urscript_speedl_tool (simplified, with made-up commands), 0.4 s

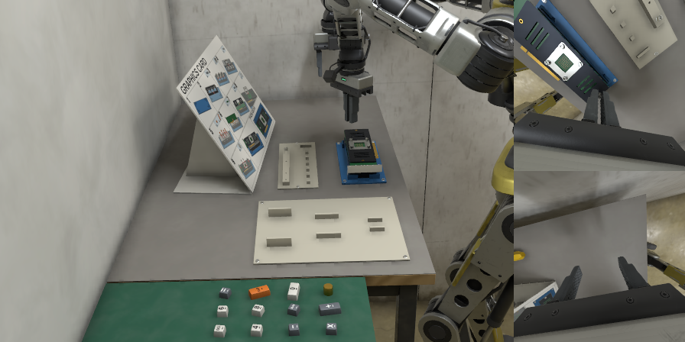R 184 601 1760, 0 100 0, 100 0 -4, 67. L 199 631 1485, 0 100 -1, -53 0 85, 7. Base. Camera 722, -3 46 89, 100 7 0

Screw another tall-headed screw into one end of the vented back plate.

right: speedl(in_tool([0.000, 0.000, 0.000, 0.00, 0.00, 0.00]), a=5)
right: rq_move(101)
left: speedl(in_tool([-0.030, -0.010, 0.031, -0.01, -0.01, -0.35]), a=5)
left: rq_move(255)
set_base([0.000, 0.000, 0.000])
